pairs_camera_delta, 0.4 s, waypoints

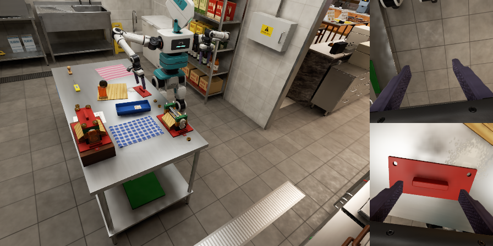R -398 -345 1833, 4 70 71, -63 -54 56, 108. L 177 -565 1881, -10 77 63, 83 -28 48, 80. Base. Camera 1005, 10 -77 -63

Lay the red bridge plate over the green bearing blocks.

R: position x=+0 y=+32 z=+28 rotation rx=+0.8 ry=-0.1 rz=+0.1 | L: position x=+0 y=+0 z=+0 | base forward=+0 left=+0 turn_left=+0.0
